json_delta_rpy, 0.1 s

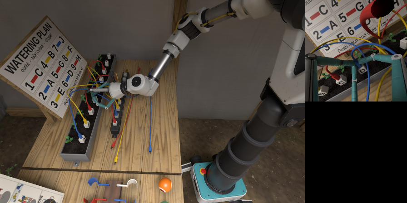R 719 -312 112, 89 -20 -41, -45 -42 -79, 7, tips 0 -8 164, 12 7 168, -7 -2 165. Base. Camera 473 331 786, -8 -65 -76, -99 11 1

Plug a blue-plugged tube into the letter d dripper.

{"arm": {"position": {"x": -0.4, "y": -0.4, "z": -0.1}, "grip": 0.00, "thumb": {"thumb_x": 0.0, "thumb_y": -2.3, "thumb_z": 1.5}, "index": {"index_x": 2.2, "index_y": 1.2, "index_z": 2.2}, "middle": {"middle_x": -2.6, "middle_y": 1.5, "middle_z": 2.1}}}
